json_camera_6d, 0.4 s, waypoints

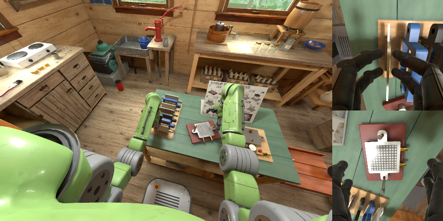R 318 63 741, 0 60 80, 19 79 -59, 126, tips 18 -74 147, 18 74 147, -18 74 147, -18 -74 147. L -69 98 808, 0 60 80, 30 -77 57, 14, tips 18 15 146, 18 -15 146, -18 -15 146, -18 15 146. Base. Camera 832, 0 -60 -80
{"right": {"position": [0.318, 0.063, 0.741], "rotation": [0.982, -0.151, 0.112, 0.188, 0.788, -0.587], "gripper": 0.126, "thumb": [0.018, -0.074, 0.147], "index": [0.018, 0.074, 0.147], "middle": [-0.018, 0.074, 0.147], "ring": [-0.018, -0.074, 0.147]}, "left": {"position": [-0.069, 0.098, 0.808], "rotation": [-0.955, -0.238, 0.179, 0.298, -0.767, 0.568], "gripper": 0.014, "thumb": [0.018, 0.015, 0.146], "index": [0.018, -0.015, 0.146], "middle": [-0.018, -0.015, 0.146], "ring": [-0.018, 0.015, 0.146]}, "base": [0.000, 0.000, 0.000]}

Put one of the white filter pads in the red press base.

{"right": {"position": [0.317, 0.063, 0.741], "rotation": [0.982, -0.151, 0.112, 0.188, 0.788, -0.587], "gripper": 0.126, "thumb": [0.018, -0.074, 0.147], "index": [0.018, 0.074, 0.147], "middle": [-0.018, 0.074, 0.147], "ring": [-0.018, -0.074, 0.147]}, "left": {"position": [-0.069, 0.097, 0.808], "rotation": [-0.958, -0.233, 0.167, 0.287, -0.769, 0.571], "gripper": 0.005, "thumb": [0.018, 0.011, 0.146], "index": [0.018, -0.011, 0.146], "middle": [-0.018, -0.010, 0.147], "ring": [-0.018, 0.010, 0.146]}, "base": [0.000, 0.000, 0.000]}
